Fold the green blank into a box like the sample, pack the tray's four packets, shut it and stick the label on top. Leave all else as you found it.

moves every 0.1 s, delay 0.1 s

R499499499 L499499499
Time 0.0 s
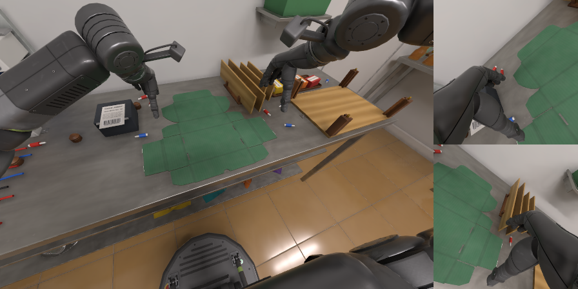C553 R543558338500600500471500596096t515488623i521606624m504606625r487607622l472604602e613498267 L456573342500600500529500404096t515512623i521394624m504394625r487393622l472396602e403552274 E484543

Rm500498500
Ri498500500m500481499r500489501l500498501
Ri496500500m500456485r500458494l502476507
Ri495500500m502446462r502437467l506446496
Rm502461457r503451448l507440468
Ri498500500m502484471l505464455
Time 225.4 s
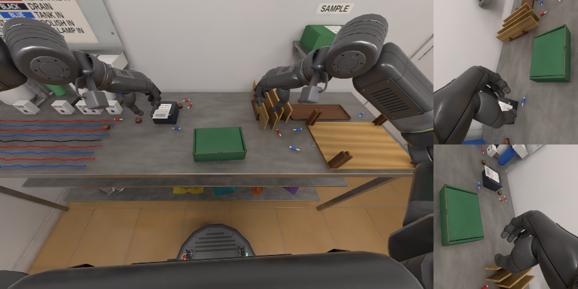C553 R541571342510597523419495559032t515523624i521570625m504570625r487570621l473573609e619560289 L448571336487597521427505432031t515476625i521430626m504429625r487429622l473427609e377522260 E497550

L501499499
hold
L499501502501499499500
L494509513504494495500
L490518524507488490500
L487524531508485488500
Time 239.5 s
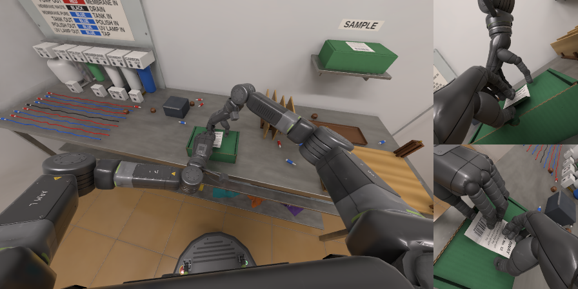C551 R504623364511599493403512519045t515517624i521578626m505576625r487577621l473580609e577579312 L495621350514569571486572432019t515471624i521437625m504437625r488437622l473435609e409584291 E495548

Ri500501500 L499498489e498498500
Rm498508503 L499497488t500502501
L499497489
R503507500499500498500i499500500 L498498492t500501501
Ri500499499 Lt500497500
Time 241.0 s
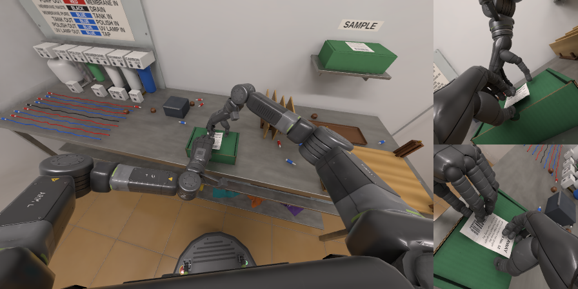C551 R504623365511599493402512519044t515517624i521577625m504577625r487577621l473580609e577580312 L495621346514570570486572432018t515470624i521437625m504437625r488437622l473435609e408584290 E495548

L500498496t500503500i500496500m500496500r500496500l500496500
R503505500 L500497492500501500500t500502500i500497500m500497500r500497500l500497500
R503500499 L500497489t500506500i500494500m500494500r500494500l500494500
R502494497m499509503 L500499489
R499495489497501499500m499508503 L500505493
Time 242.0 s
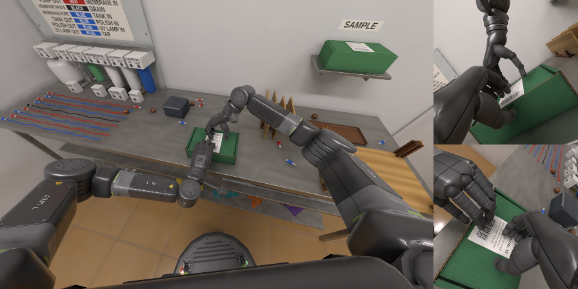C551 R503623359511599490403512519046t515517624i521577625m503581625r487577621l473580609e579581311 L495626341515569570485572432031t515476624i521430625m504430625r487430622l473428609e408587288 E495548

L500513500e502506498
L501511500e502506498
Rm501498502 L500510499e501504499
hold
Lm500505500
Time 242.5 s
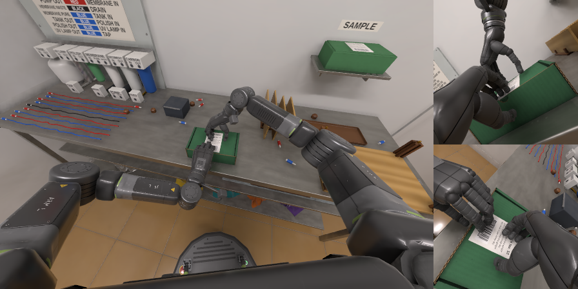C551 R503623359510599490403512519044t515517624i521577625m504576624r487577621l473580609e579581311 L495630342515568572486573433034t515476624i521428626m504426625r487430622l473428609e409590288 E495548

Rm501500502 Li500503500
Rm501501503 Li500504500m500507500
R505503499 L500503501
R511488496 L494486502496502501500i500504499m501508500
R519471493m500501502 L487467504494504501500i500505499m501508499e477470501
R529458489 L474453505492506502500i500502499e462453497
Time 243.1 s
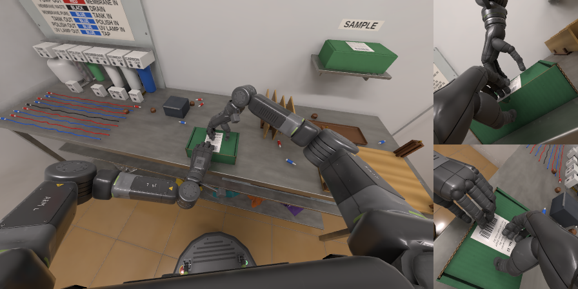C551 R505620358512599489403513519045t515517624i521577625m505577627r487577621l473580609e580581310 L493627341515570570484571432030t515477624i521431625m504432626r487430622l473428609e408589287 E495548

R536458485m499500499 L465453503490508504500i500499500m500498500e454444488
R541462483 L459456503489509504500m500496500e451441478
R541462483 L459456504489510504500e454440471
R541463484 L459458505488510504500i500499500e461441467
R538466485m500500499 L462460505489509504500e470446467
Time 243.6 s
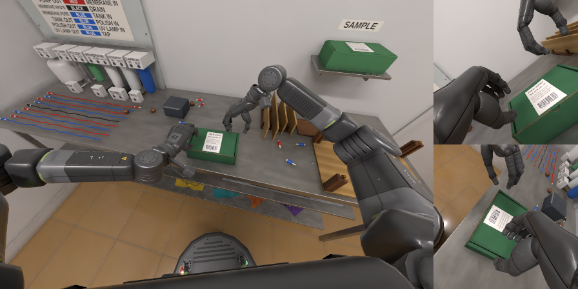C551 R524601351512599490403514519045t515517624i521577625m504577626r487577621l473580609e596573306 L476605343520582554470557424031t515477624i521431625m504430625r487430622l473428609e387562280 E495548

R525478490 L475473502493506502500e482467476
L490488500e492486489
R501498499
hold
hold
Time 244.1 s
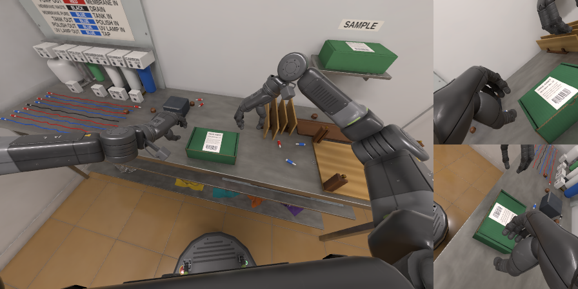C551 R532594348512599489403514519045t515517624i521577625m504577625r487577621l473580609e604569303 L467597344521587545463550422031t515477624i521430625m504430625r487430622l473428609e378548270 E495548

hold
hold
L500499497
hold
L500499498
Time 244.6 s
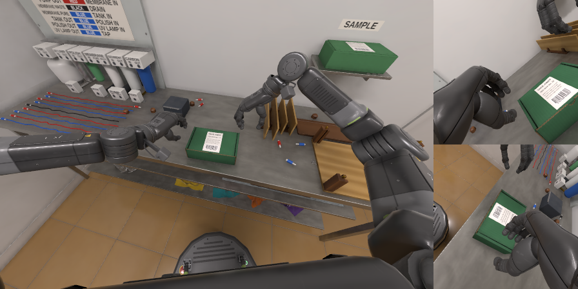C551 R532594348512599489403514519045t515517624i521577625m504577625r487577621l473580609e604569303 L467597343521587545463550422031t515477624i521430625m504430625r487430622l473428609e378548270 E495548

hold
hold
hold
hold
hold
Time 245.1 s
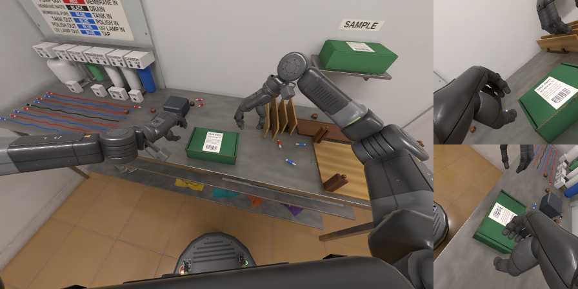C551 R532594348512599489403514519045t515517624i521577625m504577625r487577621l473580609e604569303 L467597343521587545463550422031t515477624i521430625m504430625r487430622l473428609e378548270 E495548

hold
hold
hold
hold
hold
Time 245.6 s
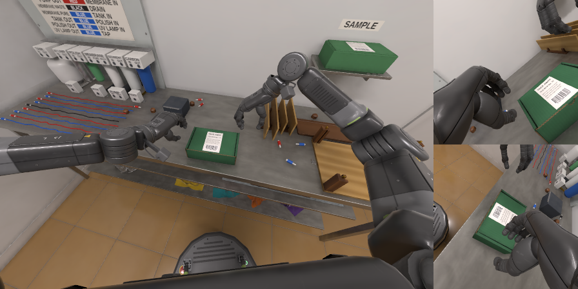C551 R532594348512599489403514519045t515517624i521577625m504577625r487577621l473580609e604569303 L467597343521587545463550422031t515477624i521430625m504430625r487430622l473428609e378548270 E495548

done
